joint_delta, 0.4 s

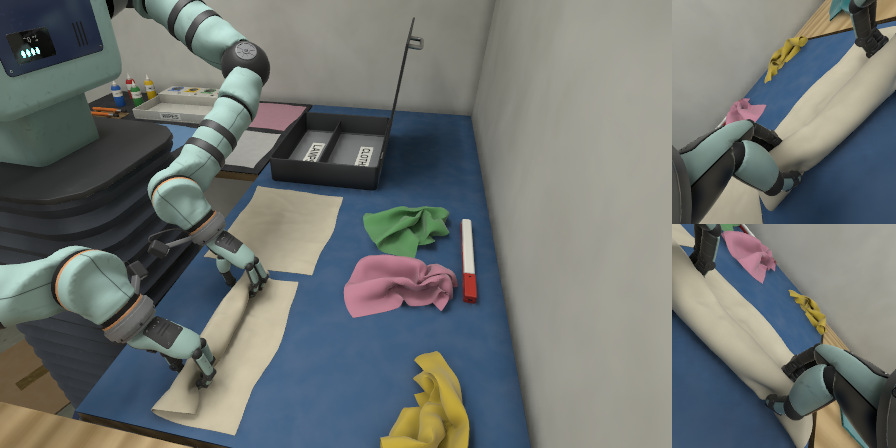R joints 9 51 -45 112 25 -66 78, 371 -250 16, 0 0 -100, 100 2 0, 19, tips 14 24 104, 17 55 105, 3 57 105. L joints 67 5 -104 83 53 -91 144, 368 -72 17, 0 0 -100, -100 -2 0, 19, tips 12 -25 104, 18 -56 105, 3 -56 105. Torso joints 355. Base. Camera 662 -528 527, -21 79 -58, 97 25 0

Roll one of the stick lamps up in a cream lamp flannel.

R500501500500502500499485t500514496i499491497m500495499 L499499500502501495503485t502485495i499510497m500504499
